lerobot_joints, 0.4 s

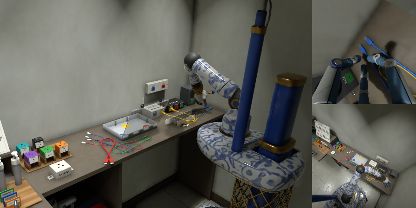R joints -13 60 -48 100 18 11 -130, 551 -330 852, 18 -63 -75, -19 73 -66, 19, tips 0 -17 147, 15 9 147, -15 9 147. Torso joints 533. Base. Camera -658 1169 1556, 71 -61 -36, -64 -77 5
{"j1.pos": -13.4, "j2.pos": 60.2, "j3.pos": -48.2, "j4.pos": 100.0, "j5.pos": 18.1, "j6.pos": 11.1, "j7.pos": -130.4, "grip.pos": 13, "thumb_x.pos": 0.0, "thumb_y.pos": -17.1, "thumb_z.pos": 146.7, "index_x.pos": 15.3, "index_y.pos": 9.1, "index_z.pos": 146.8, "middle_x.pos": -15.4, "middle_y.pos": 8.6, "middle_z.pos": 146.6, "t1.pos": 533.1, "forward.pos": 0.0, "left.pos": 0.0, "turn_left.pos": 0.0}

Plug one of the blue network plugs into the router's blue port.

{"j1.pos": -10.3, "j2.pos": 62.0, "j3.pos": -47.0, "j4.pos": 97.1, "j5.pos": 17.8, "j6.pos": 11.1, "j7.pos": -130.4, "grip.pos": 13, "thumb_x.pos": 0.0, "thumb_y.pos": -16.8, "thumb_z.pos": 146.8, "index_x.pos": 15.0, "index_y.pos": 9.0, "index_z.pos": 146.7, "middle_x.pos": -15.6, "middle_y.pos": 9.3, "middle_z.pos": 146.7, "t1.pos": 532.9, "forward.pos": 0.1, "left.pos": 0.0, "turn_left.pos": 0.0}
